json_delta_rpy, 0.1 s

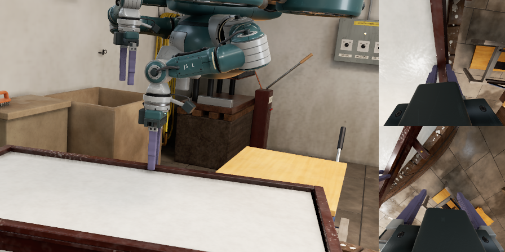R 294 30 1180, 0 0 -100, 0 -100 0, 80. L 295 312 1006, 1 3 -100, -54 -84 -3, 22. Camera 666 1346 1349, -40 -89 -21, -92 39 8

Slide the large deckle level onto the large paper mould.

{"left": {"position": {"x": 0.9, "y": -3.2, "z": 1.2}, "rotation": {"roll": -0.4, "pitch": 0.4, "yaw": -0.2}, "grip": 0.00}}
